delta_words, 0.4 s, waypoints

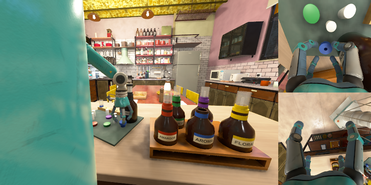R 350 -9 -229, 0 100 0, -51 0 86, 126, tips 0 -73 123, 72 0 123, 0 72 123, -72 0 123. L -90 240 462, 0 100 0, -32 0 95, 49, tips 0 32 123, 31 0 123, 0 -31 123, -31 0 123. Base. Head 59 12. Camera 295, 0 20 98, 100 0 0

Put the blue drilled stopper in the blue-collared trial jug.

R right 0t500500500i500500500m500500500r500500500 L down 14 tipaway 0 close 1i500500500m500500500r500500500 B500500500
